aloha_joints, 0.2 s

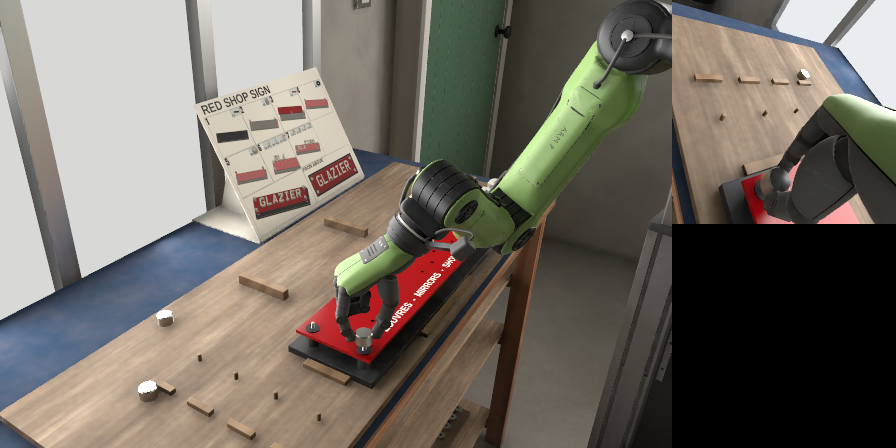R joints 9 22 118 -97 38, 488 -306 81, 0 0 -100, 81 -59 0, 10, tips 16 29 124, 15 64 126, 7 44 66, -10 43 58. Torso joints 739. Base. Camera 982 126 579, -63 -63 -45, -71 71 1
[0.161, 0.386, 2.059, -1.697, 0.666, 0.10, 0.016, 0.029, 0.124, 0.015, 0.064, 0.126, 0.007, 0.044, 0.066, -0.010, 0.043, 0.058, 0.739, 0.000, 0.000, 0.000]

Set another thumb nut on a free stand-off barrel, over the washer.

[0.151, 0.383, 2.047, -1.677, 0.664, 0.00, 0.016, 0.034, 0.123, 0.016, 0.058, 0.124, 0.007, 0.044, 0.065, -0.010, 0.043, 0.058, 0.739, 0.000, 0.000, 0.000]
